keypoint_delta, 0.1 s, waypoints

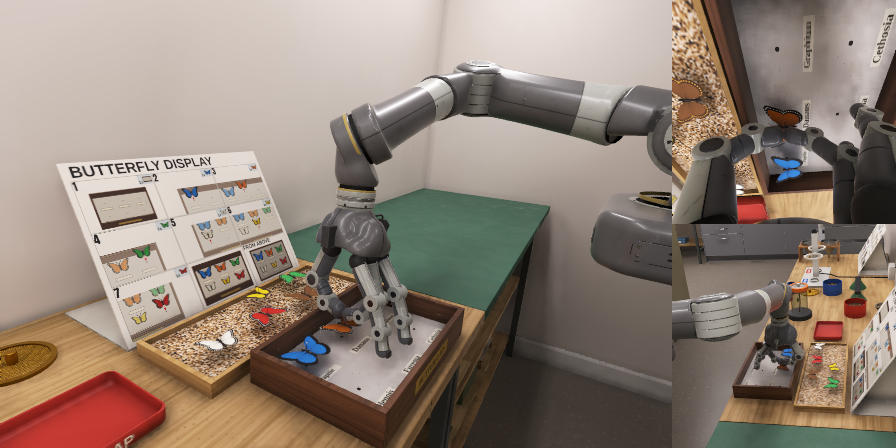R 27 307 574, -5 99 -10, 77 -3 -64, 0, tips 0 -12 158, 30 95 176, 0 9 160, -30 95 176. Base. Camera 1156, 1 26 97, 100 -5 0

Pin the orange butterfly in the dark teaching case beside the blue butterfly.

R500500499494500507506500496t500496500i500515491m500506500r500516491 B500500500
